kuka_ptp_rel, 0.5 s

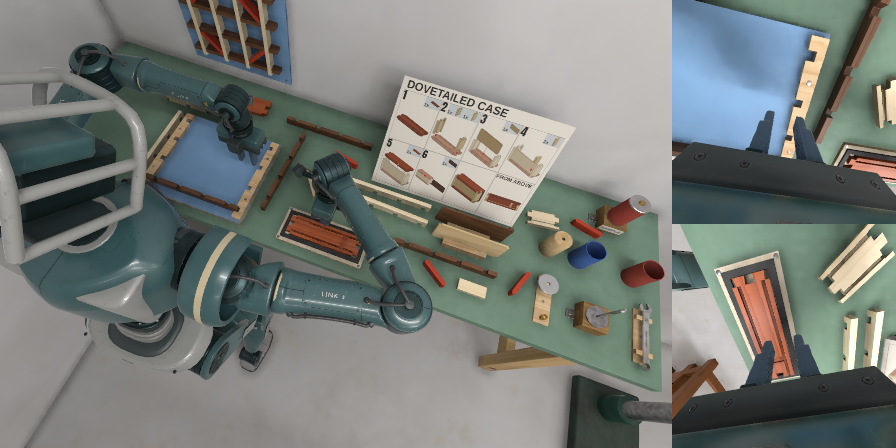R joints 102 83 -97 133 -85 92 -40, 317 -317 961, 0 1 -100, 100 0 0, 28. L joints 97 6 -94 92 -83 86 -96, 399 -53 956, -1 0 -100, -3 -100 0, 28. Torso joints 369. Base. Camera -62 -432 1783, 40 10 -91, 35 -94 6

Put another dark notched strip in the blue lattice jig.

R: PTP_REL {A1 -3.06, A2 10.79, A3 3.15, A4 -18.43, A5 -2.49, A6 2.33, A7 -29.44}
L: PTP_REL {A1 -2.75, A2 -13.88, A3 -1.30, A4 -11.29, A5 -1.68, A6 -1.63, A7 2.61}
